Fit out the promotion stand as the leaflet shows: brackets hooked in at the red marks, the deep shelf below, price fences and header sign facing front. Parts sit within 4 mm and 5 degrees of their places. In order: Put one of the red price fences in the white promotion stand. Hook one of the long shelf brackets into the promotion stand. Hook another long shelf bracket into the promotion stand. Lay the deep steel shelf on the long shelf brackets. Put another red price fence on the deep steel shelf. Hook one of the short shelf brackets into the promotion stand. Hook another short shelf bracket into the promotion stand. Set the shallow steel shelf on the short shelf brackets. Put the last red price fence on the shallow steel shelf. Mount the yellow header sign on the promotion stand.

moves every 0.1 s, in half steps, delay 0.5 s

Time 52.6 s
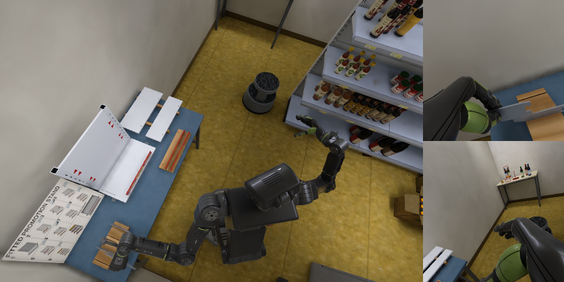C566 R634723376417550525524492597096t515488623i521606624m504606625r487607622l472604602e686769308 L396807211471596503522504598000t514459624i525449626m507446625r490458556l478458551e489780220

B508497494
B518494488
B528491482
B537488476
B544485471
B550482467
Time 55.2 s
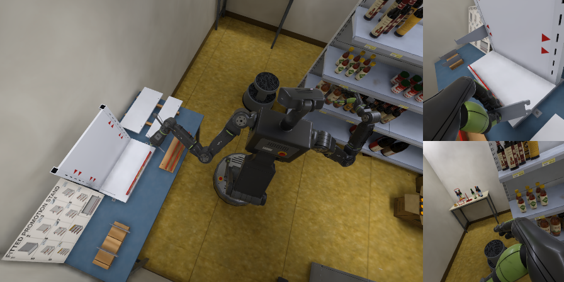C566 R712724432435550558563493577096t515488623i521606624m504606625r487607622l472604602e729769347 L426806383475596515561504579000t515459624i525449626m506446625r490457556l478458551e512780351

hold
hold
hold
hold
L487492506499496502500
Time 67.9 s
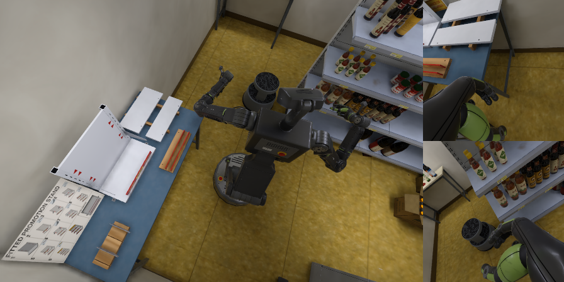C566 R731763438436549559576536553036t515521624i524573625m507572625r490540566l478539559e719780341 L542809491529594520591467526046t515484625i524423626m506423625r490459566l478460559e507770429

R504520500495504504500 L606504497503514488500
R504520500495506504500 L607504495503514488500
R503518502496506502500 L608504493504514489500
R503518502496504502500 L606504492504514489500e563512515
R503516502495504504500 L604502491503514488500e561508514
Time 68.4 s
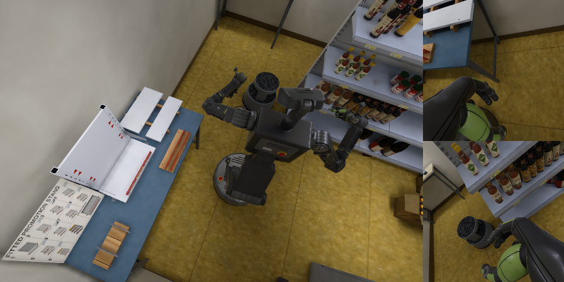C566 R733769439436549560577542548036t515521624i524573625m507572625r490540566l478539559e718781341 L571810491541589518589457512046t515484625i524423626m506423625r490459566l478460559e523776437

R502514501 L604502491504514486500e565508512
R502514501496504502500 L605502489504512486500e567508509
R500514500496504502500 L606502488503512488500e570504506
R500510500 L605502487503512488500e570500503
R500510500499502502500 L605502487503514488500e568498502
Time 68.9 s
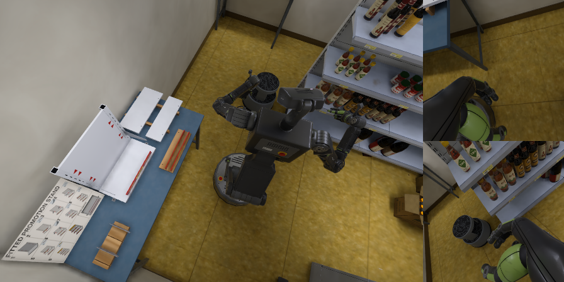C566 R735775439437549560577546543036t515521624i524573625m507572625r490540566l478539559e717782341 L601811490552584514585448499046t515484625i524423626m506423625r490459566l478460559e541780441

R500510500496502502500 L605500487504512486500e569498501
R500508500496502502500 L606500485504512486500e571496497
R500506500499502502500 L607500483503512488500e572490495
R500504500499502502500 L600502484504512489500
R498504499 L590500485504510489500
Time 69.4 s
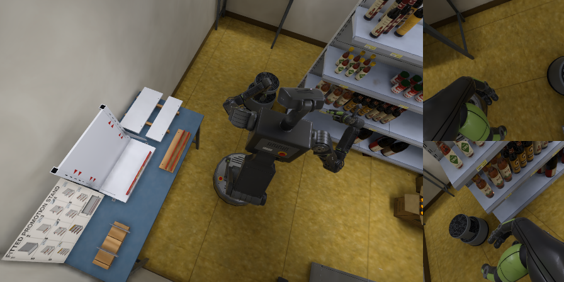C566 R736779440438549561577549540036t515521624i524573625m507572625r490540566l478539559e716783341 L631812487563577509578438488046t515484625i524423626m506423625r490459566l478460559e560781443

R498502499 L571498485502508489500e545484498
R498502499500502500500 L547498490501504494500e527478509
L524498495500502496500e513484510
hold
hold
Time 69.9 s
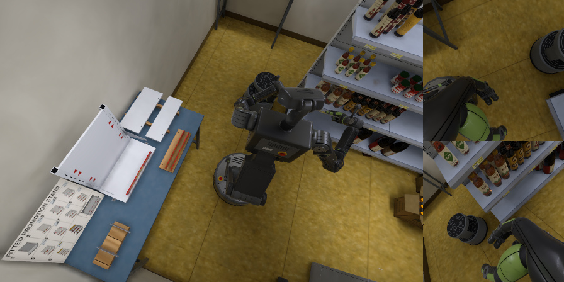C566 R736782440437549561577552537036t515521624i524573625m507572625r490540566l478539559e716783341 L657813483571571504570431479046t515484625i524423626m506423625r490459566l478460559e575779442

hold
hold
hold
hold
R497496498 L495498497
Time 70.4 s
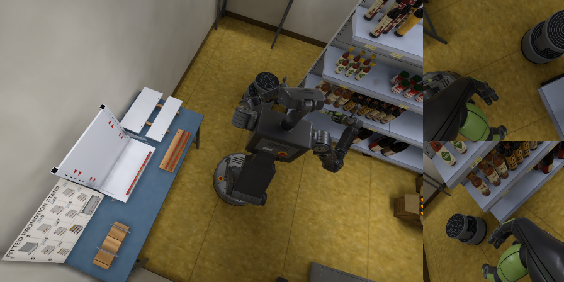C566 R736783441438549561577552537036t515521624i524573625m507572625r490540566l478539559e716783341 L669813481574567501565428475046t515484625i524423626m506423625r490459566l478460559e581776443

R495494497
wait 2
R498498499
B500502503
B502506511
B503513523
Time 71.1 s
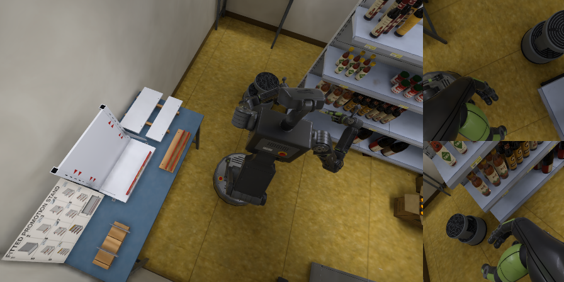C566 R736782440438549561577552536036t515521624i524573625m507572625r490540566l478539559e716783341 L668813481575567501565428475046t515484625i524423626m506423625r490459566l478460559e581776443

R494496503498500499500 B504520534
B505526545
B506531554
B507536562
L498496496 B507539568
B508542574
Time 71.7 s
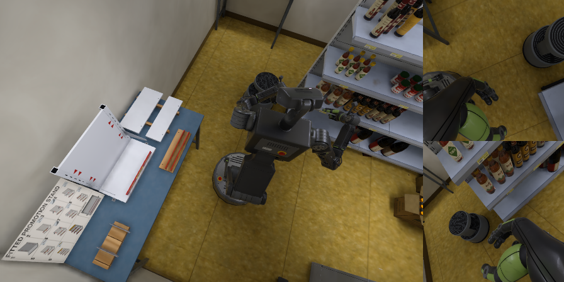C566 R727783450434549557575552541036t515521624i524573625m507572625r490540566l478539559e712783350 L657813487574567506566428479046t515484625i524423626m506423625r490459566l478460559e571776444

B508545578
B508546579
R498496496 B508546580
B508545579
B507543575
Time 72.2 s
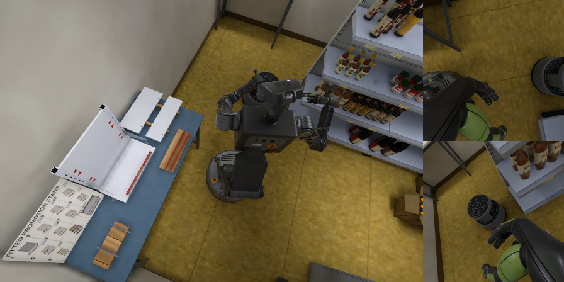C566 R690783481424549542565552555036t515521624i524573625m507572625r490540566l478539559e699783375 L614813502572567521569428494046t515484625i524423626m506423625r490459566l478460559e543776442

B507540569
B506536562
B506531555
B505525545
B504520535
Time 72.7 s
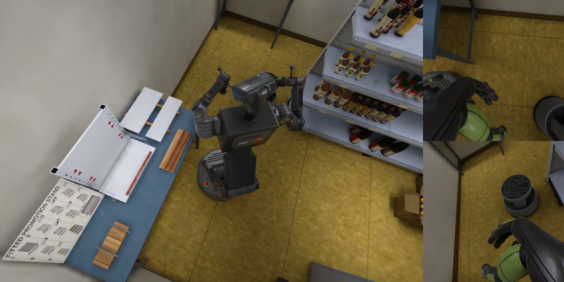C566 R622782510415550516544552573036t515521624i524573625m507572625r490540566l478539559e661783416 L543813506561567542567428516046t515484625i524423626m506423625r490459566l478460559e492776426

B503514523
B502507512
B501502506
B503501511
B506503522
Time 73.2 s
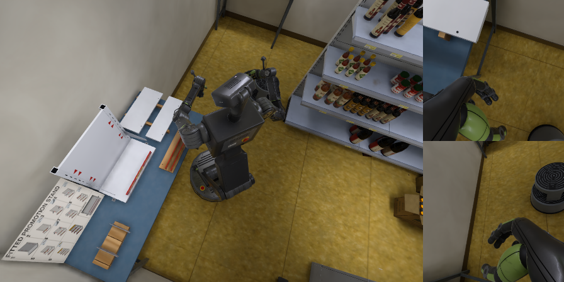C566 R580782517413550500530552580036t515521624i524573625m507572625r490540566l478539559e636783432 L503813498552567553563428528046t515484625i524423626m506423625r490459566l478460559e468776410

B509506535
B512508545
B515510555
B517511562
B519512570
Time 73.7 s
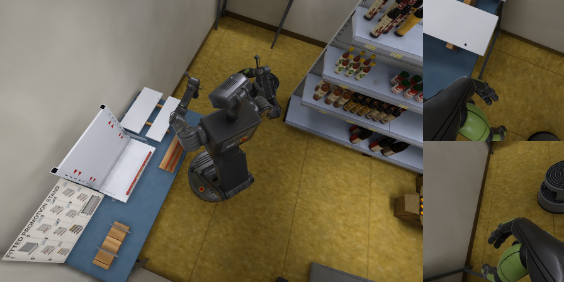C566 R570782519413549495525552581036t515521624i524573625m507572625r490540566l478539559e629783437 L494812496549567556562428532046t515484625i524423626m506423625r490459566l478460559e463776406

B519513575
B520514578
B521514580
B520514579
B519514577
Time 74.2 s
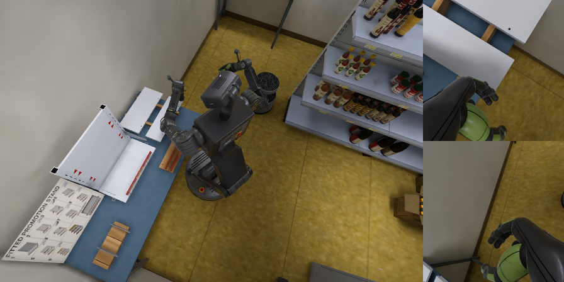C566 R534782525416549479510552585036t515521624i524573625m507572625r490540566l478539559e611783453 L463813488538567564555428542046t515484625i524423626m506423625r490459566l478460559e452776396

B519513573
B518511567
B516510560
B514509552
B511508543
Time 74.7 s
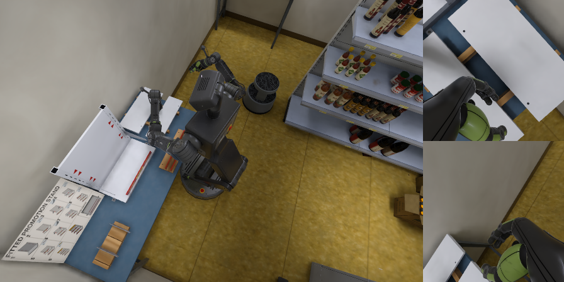C566 R471783519427549453482552583036t515521624i524573625m507572625r490540566l478539559e564783477 L416813463516567573539428558046t515484625i524423626m506423625r490459566l478460559e434776368

B508505532
B505503521
B503501509
hold
hold
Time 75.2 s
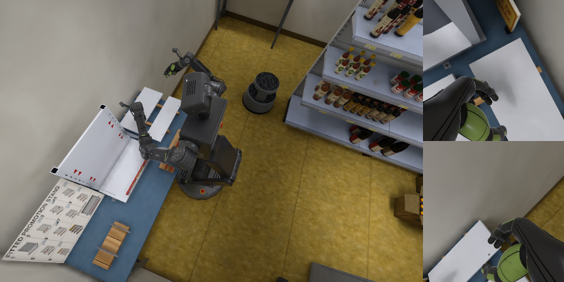C566 R432782505438549439465552578036t515521624i524573625m507572625r490540566l478539559e532783483 L391813438500567575526428564046t515484625i524423626m506423625r490459566l478460559e427776349

hold
hold
hold
hold
hold
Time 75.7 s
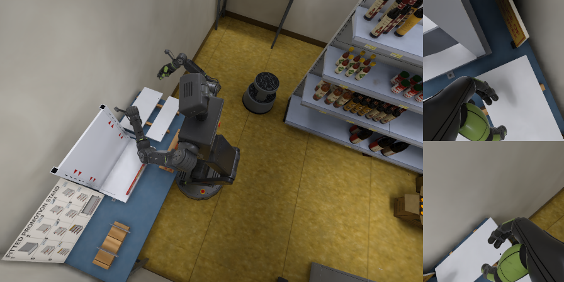C566 R426782502440549437462552576036t515521624i524573625m507572625r490540566l478539559e526783483 L387812433497567574523428565046t515484625i524423626m506423625r490459566l478460559e427776346

R499514502498504496500 L499500497
R494534506493508492500 L495504497499500502500
R490556510489514487500 L491508495499502502500
R487570515484518484500 L490510497497504501500e491488499
R483580518481520480500 L489514496e487484499
